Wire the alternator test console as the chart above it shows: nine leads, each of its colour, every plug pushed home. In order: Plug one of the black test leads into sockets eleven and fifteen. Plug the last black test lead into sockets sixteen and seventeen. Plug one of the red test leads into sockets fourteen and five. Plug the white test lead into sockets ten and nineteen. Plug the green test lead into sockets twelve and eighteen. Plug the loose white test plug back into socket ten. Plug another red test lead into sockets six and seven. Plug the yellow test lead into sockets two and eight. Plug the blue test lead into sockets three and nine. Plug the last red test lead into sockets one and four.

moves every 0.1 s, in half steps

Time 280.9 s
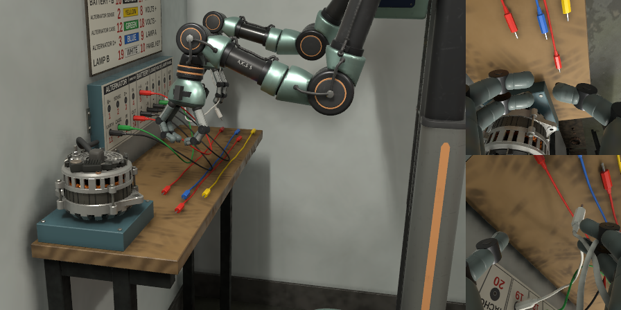C517 R483591704489599490574501433075t500453646i512546646m488545646e564546688 L474591558487598488586505449018t500518630i512483630m488483630e556557549

R508436474493514510500
R507434475490514510500m500501501
R507436475490514510500i500499500
R507436475490514510500
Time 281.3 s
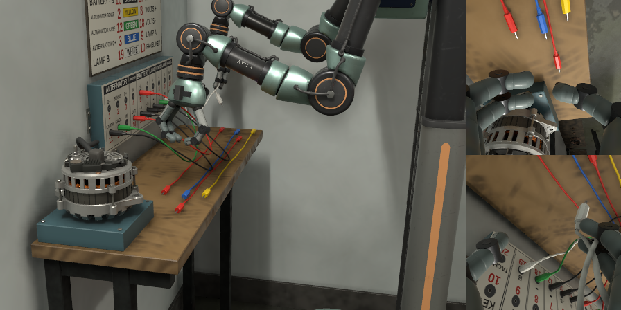C517 R484578699480597485566502425076t500453646i512546647m488546647e568547690 L474591558487598488586505449018t500518630i512483630m488483630e556557549

R507436472490514510500
R506440468488514507500
R503448460485514503500m500500499
R497458452483510500500
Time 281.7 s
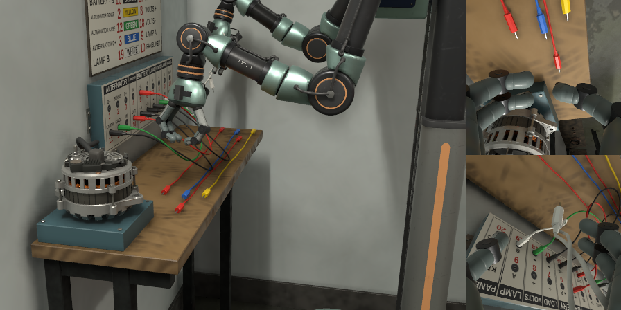C517 R484566691474594479558498419075t500453646i512546647m488546647e569548690 L474591558487598487586505449018t500518630i512483630m488483630e556557549

R493474446480508497500
R492488444477506492500
R490496443476504490500
R490498445476502490500m500499500
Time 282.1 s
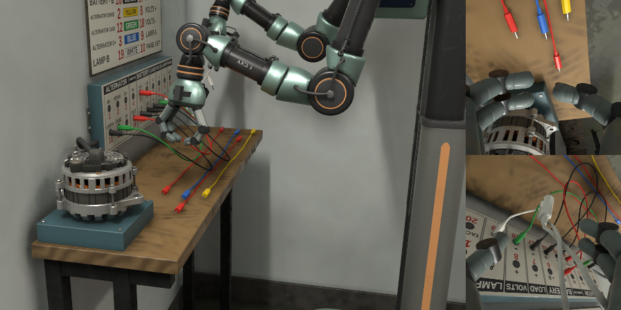C517 R482564680478591465554482418075t500453646i512546647m488546646e565547686 L474591558487598487586505449018t500518630i512483630m488483630e556557549

R492500444477502492500
R490500443476502490500
R490498443476502490500
R490500443476502490500
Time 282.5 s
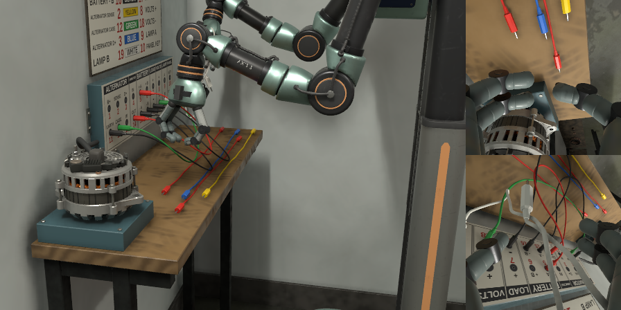C517 R480564669483586452552466421075t500453646i512546647m488546646e561546681 L474591558487598488586505449018t500518630i512483630m488483630e556557549

R490502443477504492500
R490500445477504492500
R492500444476502490500
R492500444477502489500
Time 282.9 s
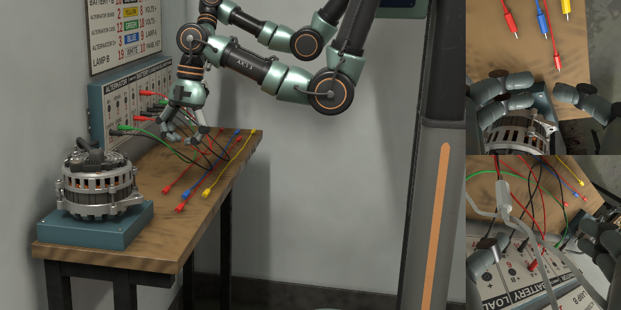C517 R477565655488576436546448429075t500453646i512546647m488546646e559546676 L474591558487598488586505449018t500518630i512483630m488483630e556557549

R490500445479502491500
R490500443477504492500
R490502443476504490500m500500501
R492502444477502489500
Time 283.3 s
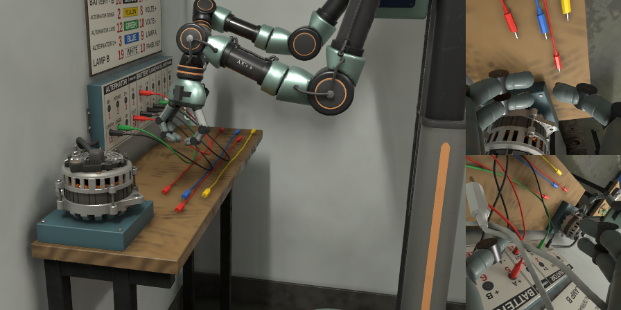C517 R475565644491567426541435436075t500453646i512546647m488546647e556545671 L474591558487598488586505449018t500518630i512483630m488483630e556557549

R492500451480502493500
R496498464485502496500
R498500477490502497500
R500498490
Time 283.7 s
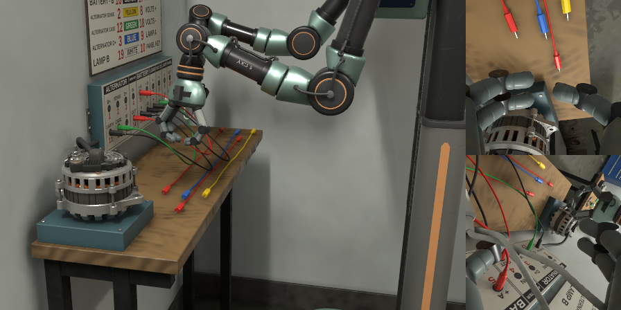C517 R474565636493558419537426444075t500453646i512546647m488546647e555545668 L474591558487598488586505449018t500518630i512483630m488483630e556557549

Rm500499499
hold
Rm500500499
hold
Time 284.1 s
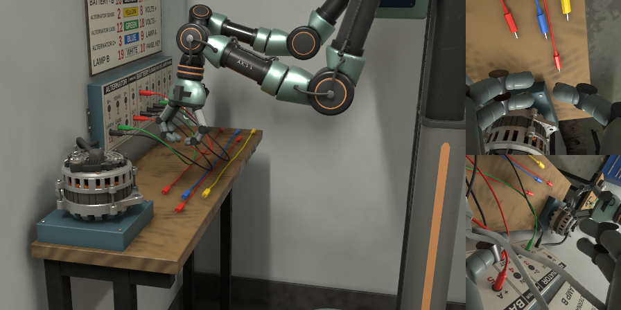C517 R474565636493558419537426444075t500453646i512546647m488545646e555545668 L474591558487598488586505449018t500518630i512483630m488483630e556557549

hold
R504498502
hold
Rm500501500
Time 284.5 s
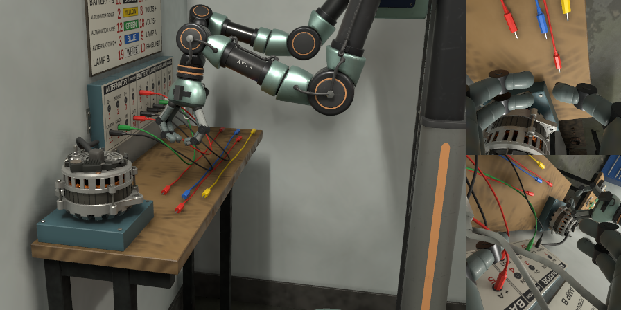C517 R474565636493558419537426444075t500453646i512546647m488545646e555545668 L474591558487598488586505449018t500518630i512483630m488483630e556557549

hold
hold
R501492494500498500500t500505495i500493493m500492491 L500494510506498495500t500507500i500493501m500493501
R497484490t500510490i500488486m500486484 L494490522515496489500t500510500i500491500m500491500
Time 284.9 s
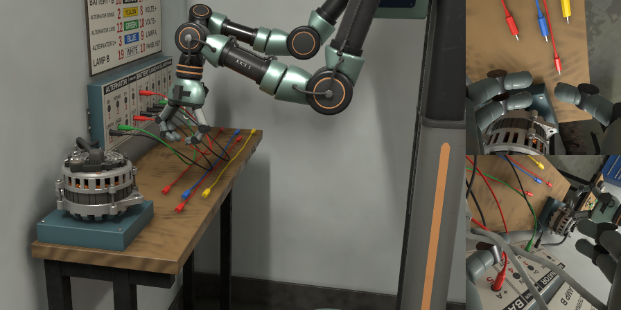C517 R474564636494558419538426444066t500457643i512540643m488539641e555544668 L474590560489599490586504450024t500521630i512480631m488480631e555557549

R496480488500496500500t500512485i500488485m500488486 L489488533522494486500i500492500m500492500
R495482489500496500500t500511489i500490491m500489493 L487486539527492483500t500504500
R496482488500496500500t500507493i500490496m500490498 L487482544529490479500
R497480490500496500500i500489499m500487499 L487482547532490476500
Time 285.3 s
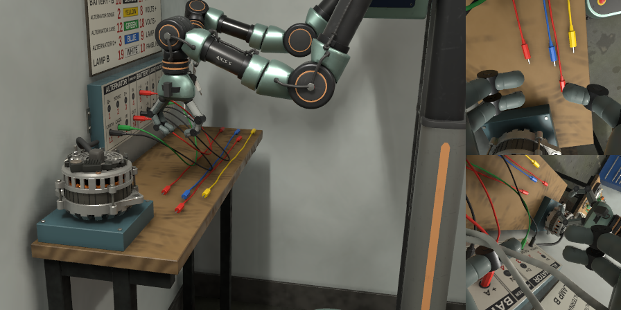C517 R472561633495558419539426445040t500470630i512528631m488527631e552543667 L471588567501600506589502455036t500527630i512474630m488474630e546553547

R497480490500496500500t500503500i500489500m500495500 L487482547532490476500
R497482490500496500500t500506501i500495500m500495500 L487484547531490478500
R496480488500496500500t500507501i500496500m500497500 L488482548532490479500
R497480490500496500500t500505500 L489482545532490479500
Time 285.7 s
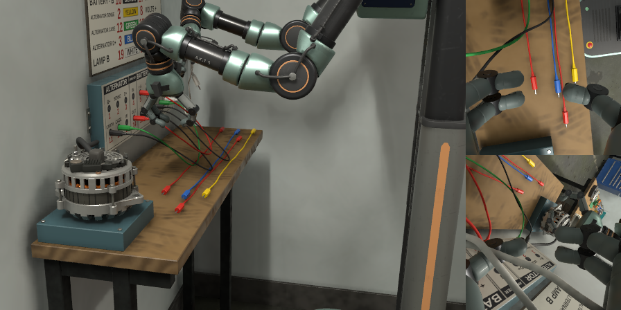C517 R471558631498558419540426446026t500475630i512519631m488519631e550540665 L469585578516594529592497461037t500527630i512474630m488474631e536549546

R497480490500496500500t500504500 L489480545531490478500
R497482490500496500500t500504499 L490478547531492478500
R496480488t500501499i500499500m500499500 L491476549531492478500
R497482490500496500500t500504498i500496499m500496499 L494476549531490478500
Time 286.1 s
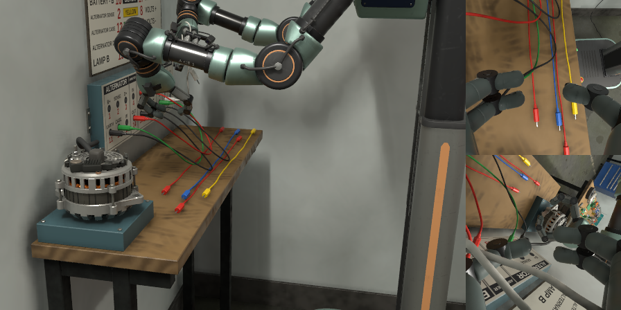C517 R470554629500558419542426447020t500480629i512517630m488517630e547538664 L466580590529580552593488466037t500527630i512474630m488474631e528544546

R497480490t500501500i500499500m500499500 L495474551531490478500
R497480490500496500500t500504499i500497499m500497499 L497472547531492478500
R497480490500496500500t500501501i500502501m500502501 L498470548531492478500
R497482490500496500500t500500501i500503501 L499468550531490478500
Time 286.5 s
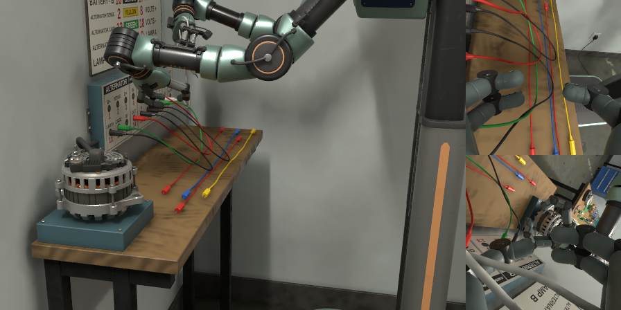C517 R469550626503558419543426449016t500483629i512515630m488516630e544536663 L465574601537561570593479469037t500527630i512474630m488474631e523539548

R496480488501496502500m500503501 L501468552530490476500
R497480490501496502500i500502500m500502500 L501466552530492476500
R497482490500496500500 L502464550530492476500
R499484491m500501500 L504462549530492476500
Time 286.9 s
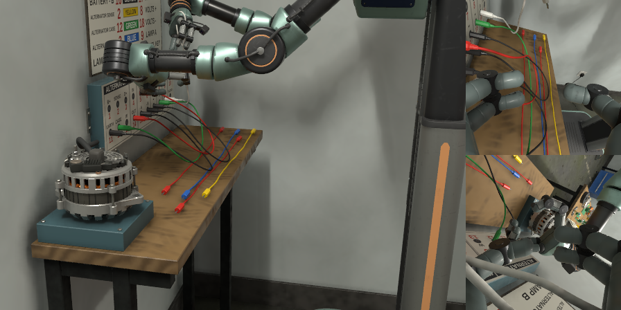C517 R468547624505558419545426450019t500482630i512518631m488518631e542533662 L465566612541537583590470469037t500527630i512474630m488474631e520536551

R501488494500498500500 L502464550528492477500
L503464552528492477500
L506468545526492478500
L505472538523494484500
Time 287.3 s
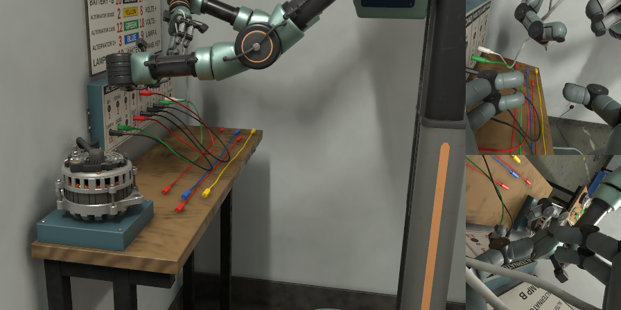C517 R467546624505558419545426450019t500482630i512518631m488518631e541532661 L465559622541513590586462467037t500527630i512474630m488474631e518534555

Ri500499500m500499500 L504478526516496488500
L503486518510496493500
L503492508505498496500
hold
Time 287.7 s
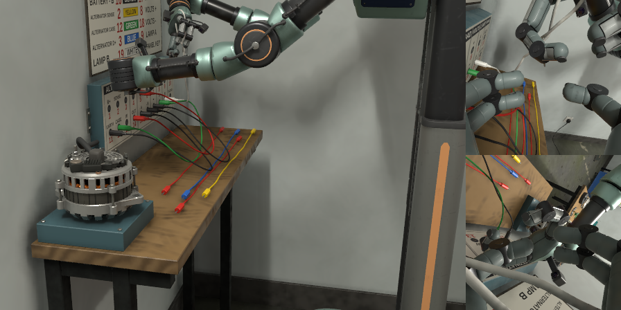C517 R467546624505558419545426450019t500482630i512517631m488517631e541532661 L465557625540505592585460466037t500527630i512474630m488474631e518534557

L504496499
hold
R503498500500502500500
R505500506500508497500
R511504515502514493500
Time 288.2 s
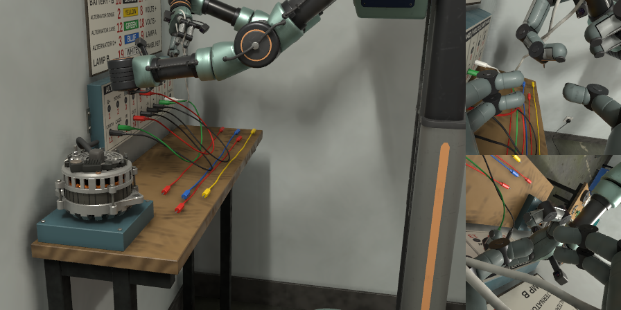C517 R468546624503558419542426448019t500482630i512517631m488517631e542533661 L465557625540505592585460466037t500527630i512474630m488474631e518534557

R515508524506522488500
R516510528507528485500
R516512533507532482500
R516514533509534481500 L506498501
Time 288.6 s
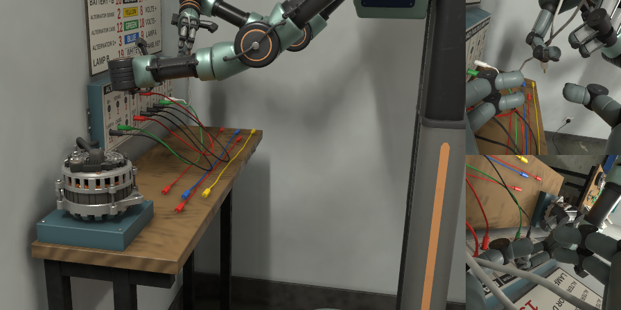C517 R470549631494562422522425438019t500482630i512517631m488517631e547539663 L465557625540505592585460466037t500527630i512474630m488474631e518534557

R516514533509534481500i500499500m500499500 L506500505500502503500
R516512533507534482500 L511504512498502504500
R516512533507534482500 L511504515498504504500
R519514533507534482500 L512506516498504504500
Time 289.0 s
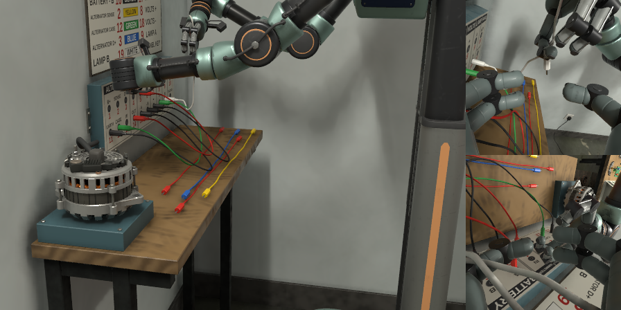C517 R473552638483568429496427432018t500482630i512516631m488516631e554544664 L466558628542507591585461464037t500527630i512474630m488474631e518533559

R518514531507534482500 L511504515498504507500
R516512533509534481500 L512506516498502507500
R516512533507534480500 L512504516498502507500
R515512531507532482500 L512504513496504505500
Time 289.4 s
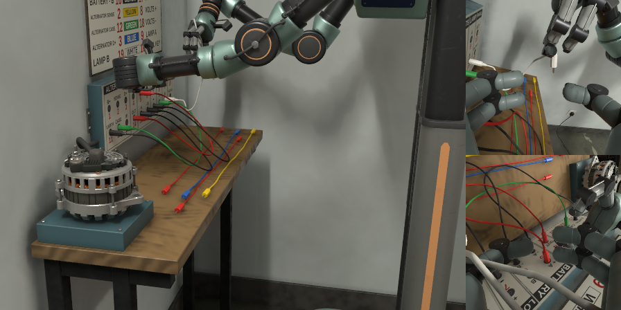C517 R476556645476574438469433432018t500482630i512516631m488516631e559547666 L468560631543511590586465463037t500527630i512474630m488474631e518533561

R515512531507532482500i500501500 L511504515498504504500
R515512531507532482500m500501500 L511504515498504504500
R513510525507528485500 L511506515498504507500
R511508519506522488500m500501499 L512504513498504507500
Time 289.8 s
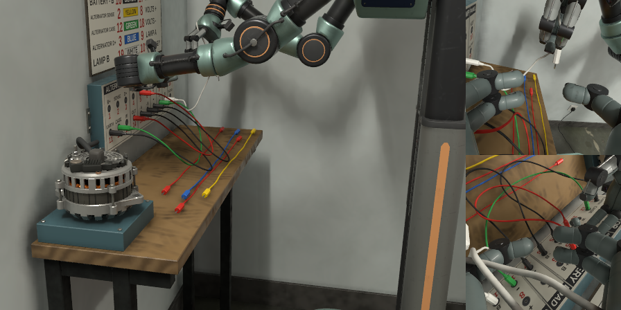C517 R478558651472580447448441438018t500482630i512517631m488517631e562549667 L470562634545514588586467461037t500527630i512474630m488474631e518532563

R509506513504516492500i500500499 L512506513
R506502508502508496500 L512506513498502504500
R502498503500504497500 L511504515496504505500
R503498500 L512504516498504507500
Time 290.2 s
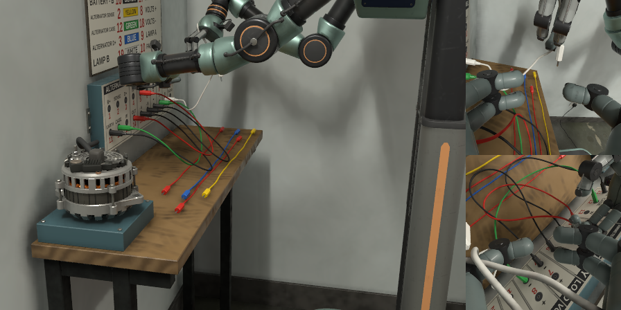C517 R479559653472582449442444441018t500482630i512517630m488517630e563550667 L471563637547516587586469460037t500527630i512474630m488474631e518531565

Rm500500501 L512504516498504507500
Ri500500501 L512506513498504504500
L511504512498504504500
L510502510498502504500
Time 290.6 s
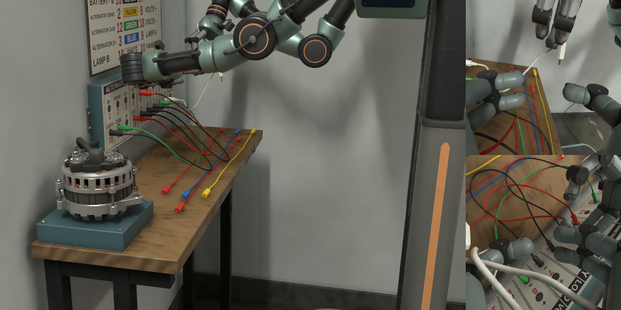C517 R479559653472582449442444441019t500482630i512517631m488517631e563550667 L473565640549520585586472457037t500527630i512474630m488474631e518530567

hold
Rt500500499
Rm500499500 L503498498
hold
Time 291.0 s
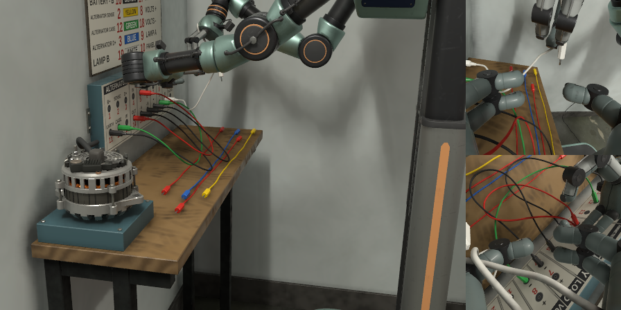C517 R479559653472582449442444441018t500482629i512517631m488517631e563550667 L473565641549520585586472458037t500527630i512474630m488474631e518531568

R502498503502500499500
R504504522508496497500
R504512546516492495500t500500501i500499500
R506518562520490493500
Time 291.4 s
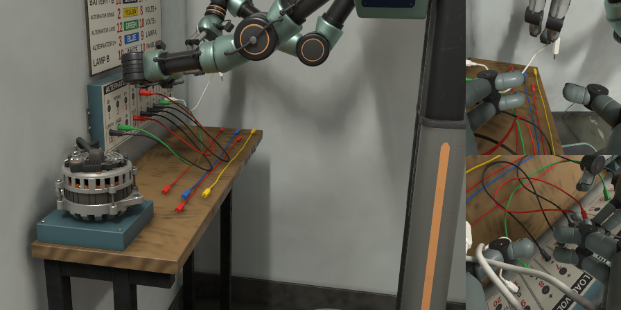C517 R479561659476586455443450435018t500482629i512517631m488517631e562549670 L473565641549520585586472458037t500527630i512474630m488474631e518531568

R508520566520488493500
R507520567521488492500
R506520565521490492500
R504522564522490494500m500501500
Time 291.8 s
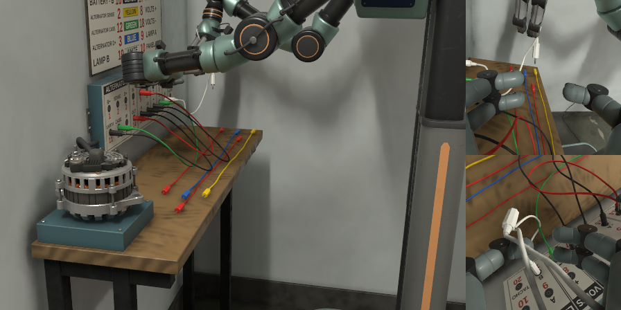C517 R480566674484593466446463424018t500482630i512517631m488517631e560547677 L473565641549520585586472458037t500527630i512474630m488474631e518531568

R503526562521490495500
R502530560520490493500
R500532557520490493500i500501500
R497534554518492494500
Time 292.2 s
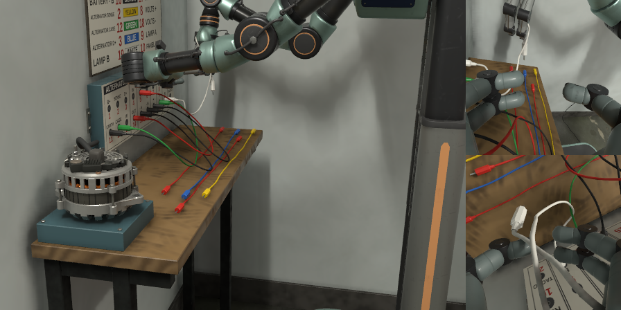C517 R480573687491597478451477416018t500482630i512517631m488517631e558544681 L473565641549520585586472458037t500527630i512474630m488474631e518531568

R495534548515492497500
R496536545514492495500
R493540545514494495500
R492540543515494497500
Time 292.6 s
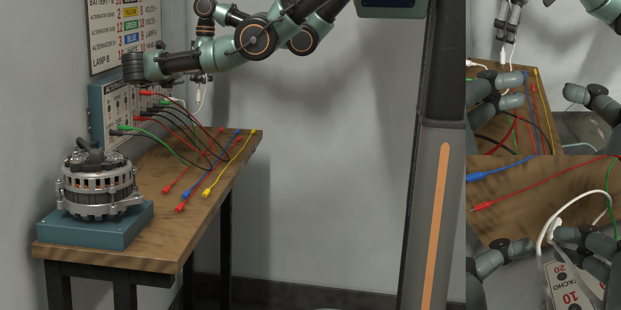C517 R479581696495599486454486412018t500482630i512517631m488517631e557542684 L473565641549520585586472458037t500527630i512474630m488474631e518531568

R491542541513494498500m500499500
R492542540512494496500
R494542539512494496500
R493542535512494499500
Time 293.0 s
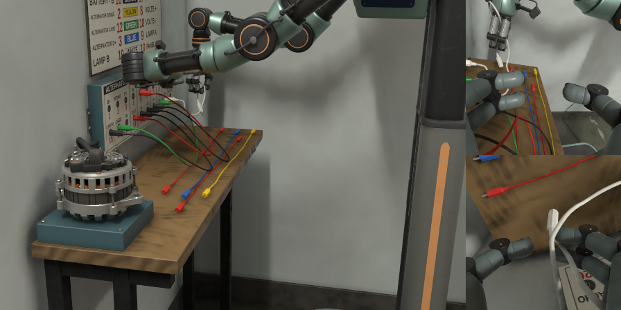C517 R477591706499600496458496409018t500482630i512517631m488517631e554540685 L473565641549520585586472458037t500527630i512474630m488474631e518531568

R494542526509496499500i500499500
R496538518506498498500
R498530507504498499500
R500528500
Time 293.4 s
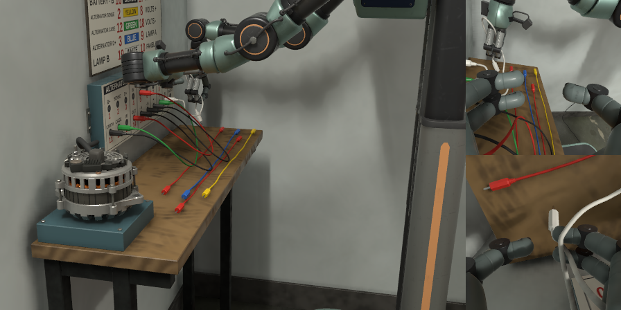C517 R475599709500600499460500408018t500482630i512517631m488517631e552538686 L473565641549520585586472458037t500527630i512474630m488474631e518531568

R500528497
R500528497
R499528496
R499528496i500500499
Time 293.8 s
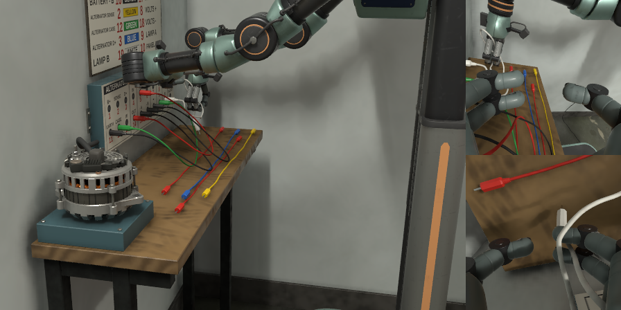C517 R475606709500600500460500408018t500482630i512517631m488517631e551537685 L473565641549520585586472458037t500527630i512474630m488474631e518531568

R501526494
R502514496i500501500
R502502496i500501500
hold
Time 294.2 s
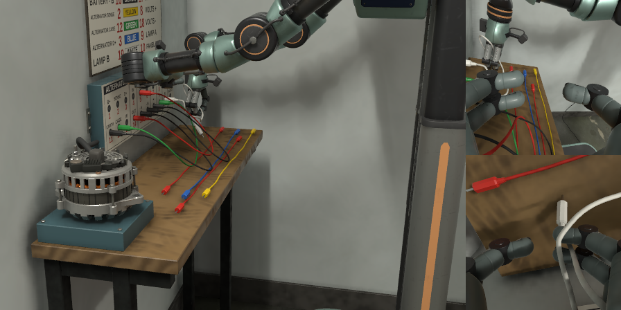C517 R475609709500600500460500408018t500482630i512517630m488517631e550537685 L473565641549520585586472458037t500527630i512474630m488474631e518531568

R503498498
Ri500500501
Rt500505503i500498503m500499503
Rt500519508i500500514m500496513
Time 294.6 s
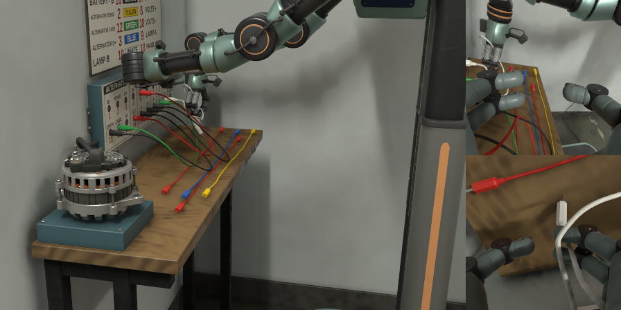C517 R475609708500600500460500408015t500485632i512517633m488516633e550537684 L473565641549520585586472458037t500527630i512474630m488474631e518531568

Rt500536508i500496521m500499521
Rt500547499i500494519m500493518
Rt500539492i500491510m500493510
Rt500525489i500492503m500492503
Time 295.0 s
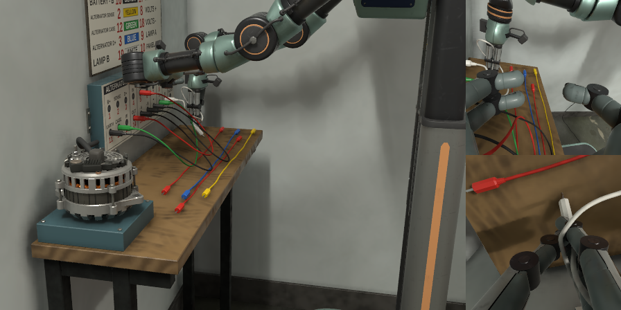C517 R475609709500600500460500408000t500521643i512522657m488522656e550537685 L473565641549520585586472458037t500527630i512474630m488474631e518531568

Rt500520487i500490500m500491500
Rt500520486i500489499m500489499
Rt500521485i500487498
Rt500521484m500486498
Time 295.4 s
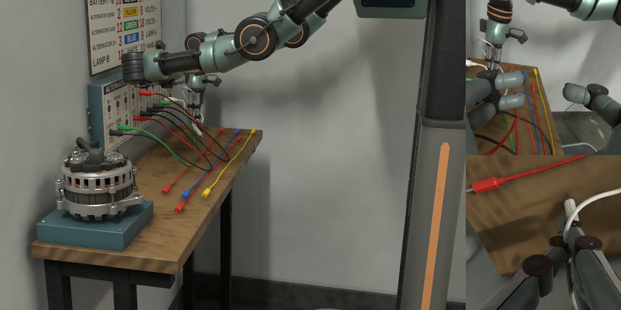C517 R475609709500600500460500408000t500524642i512525658m488524657e550537685 L473565641549520585586472458037t500527630i512474630m488474631e518531568

Rt500520484i500483498m500483498
Rt500522483i500480497m500481497
Rt500524480i500478497m500480497
Rt500512491i500490499m500491499
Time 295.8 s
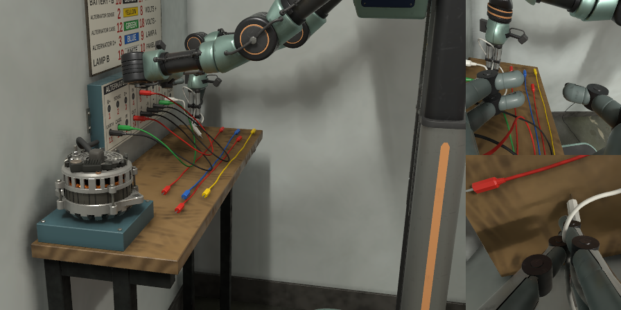C517 R475609709500600500460500408000t500524642i512526658m488524658e550537685 L473565641549520585586472458037t500527630i512474630m488474631e518531568

Rt500501500i500498500m500499500
Rt500471512i500518499m500517499
Rt500439513i500531496m500537494
Rt500412502i500540491m500540492
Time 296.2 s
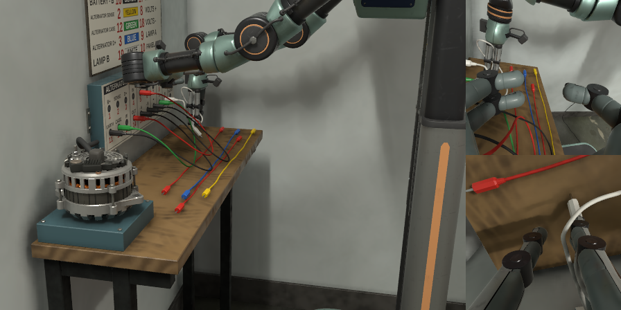C517 R475609709500600500460500408046t500482656i512543657m488547656e550537685 L473565641549520585586472458037t500527630i512474630m488474631e518531568

Ri500531491m500535490
hold
Rt500483493i500518492m500514494
Ri500514493m500508496
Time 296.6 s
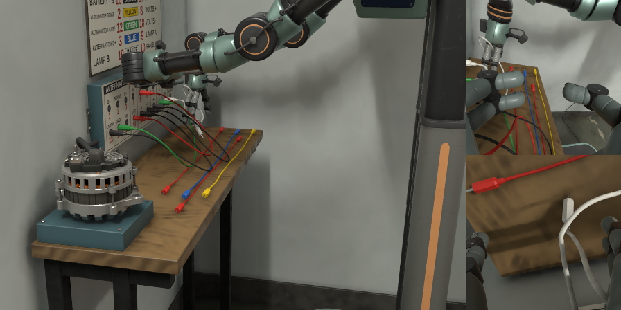C517 R475609709500600500460500408126t500428647i512572647m488575646e550537685 L473565641549520585586472458037t500527630i512474630m488474631e518531568

Ri500512494m500505497
hold
hold
R503492498i500501500m500499500 L505496496501500502500t500498500i500501500m500501500
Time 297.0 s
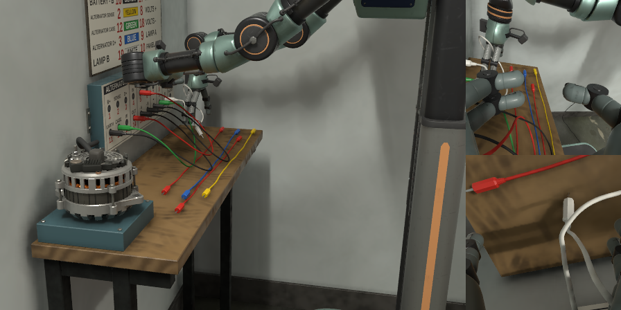C517 R475609708500600500460500408126t500425645i512581643m488578644e550537685 L473565641549520585586472458036t500527630i512474630m488474631e518531568

R508472494497504502500i500498501m500499501 L509500496506500501500t500497500
R515452489492508506500i500496502m500498501 L514502492511498502500t500494498i500504499m500504499
R518438487489510508500i500495502m500498501 L520506490514496502500t500499500i500501500m500501500
R521432487489510508500i500496502m500497501 L523508491517494503500t500495498i500505499m500505499
